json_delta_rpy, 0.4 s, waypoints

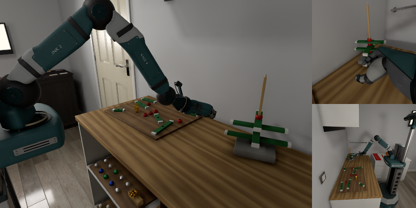R 693 -225 958, 69 28 -67, 39 -92 1, 24, tips 15 20 124, 15 74 126, 6 43 74. Base. Camera 26 -726 1322, 57 74 -35, 78 -62 -4

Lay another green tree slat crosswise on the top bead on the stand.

{"arm": {"position": {"x": -59.0, "y": 150.7, "z": -49.9}, "rotation": {"roll": 2.2, "pitch": -4.0, "yaw": 9.5}, "thumb": {"thumb_x": 0.1, "thumb_y": 0.1, "thumb_z": 0.0}, "index": {"index_x": -0.1, "index_y": -0.2, "index_z": 0.0}, "middle": {"middle_x": -0.2, "middle_y": 0.3, "middle_z": -0.5}}}
